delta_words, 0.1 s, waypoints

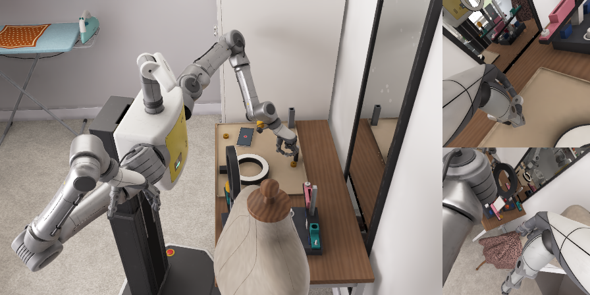R -280 944 846, -8 97 -21, 88 17 45, 104, tips 9 -10 133, 25 112 135, 7 113 135, -11 113 131. L 245 1404 1561, 2 100 -3, -92 3 40, 7, tips 17 -37 122, 18 -72 123, 7 -47 72, -11 -45 64. Base. Camera 1515, -2 65 76, 100 4 0

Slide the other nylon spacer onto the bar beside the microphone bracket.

R right 0 tipaway 0t500500500i500500500m500500500r500500500 L right 12 up 25 near 16 cw 1 close 4t500497499i501503499m500500500r500500500 B500500500
